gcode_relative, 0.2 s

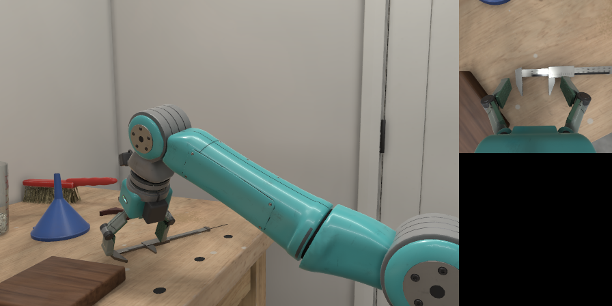R 945 498 21, 45 14 -88, 30 -95 0, 89. Camera 268 571 272, 93 -35 -14, -35 -94 -1

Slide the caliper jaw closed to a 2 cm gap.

G91 G1 X2.9 Y1.9 Z-7.1 A0.2 B0.0 C0.0 S82.0
